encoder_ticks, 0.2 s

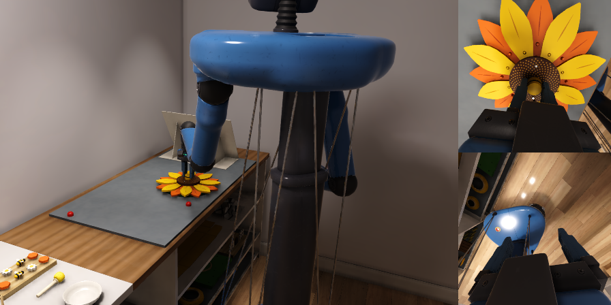R joints 0 -32 128 0 -96 0, 240 -215 768, 0 0 -100, 0 -100 0, 94. L joints -8 24 80 0 -104 -43, 574 144 822, 0 0 -100, -78 -62 0, 30. Torso joints 657. Base. Camera -1100 682 1527, 87 -39 -32, -40 -92 4
2045,1685,3506,2048,953,2050,94,1955,2321,2956,2050,867,1554,30,657,0,0,2048

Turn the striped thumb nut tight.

2044,1685,3507,2048,953,2052,94,1956,2320,2957,2050,867,1240,20,657,0,0,2048
